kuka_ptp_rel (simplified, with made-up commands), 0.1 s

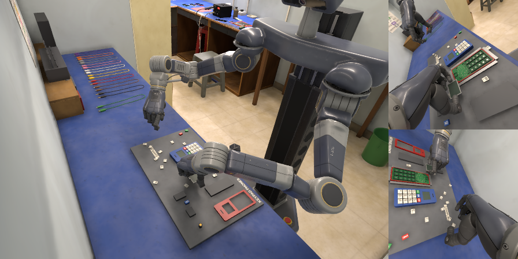R joints 57 66 -65 96 79 -80 -19, 503 -203 106, 0 0 -100, 64 77 0, 28, tips 16 17 107, 16 77 108, 6 44 74, -10 40 66, -22 39 60. L joints 31 63 -69 78 87 -79 -50, 496 50 37, -2 0 -100, 0 100 0, 22, tips 17 -21 107, 17 -72 108, 6 -44 64, -10 -41 57, -21 -40 52. Torso joints 471. Base. Camera 805 496 673, -44 -66 -61, -85 53 4

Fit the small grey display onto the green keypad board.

R: PTP_REL {A1 -0.06, A2 0.09, A3 0.06, A4 -0.01, A5 0.05, A6 -0.05, A7 0.07}
R: GRIP(28.1)
L: PTP_REL {A1 -0.80, A2 -0.43, A3 -1.05, A4 1.92, A5 -1.02, A6 1.29, A7 2.63}
L: GRIP(7.9)
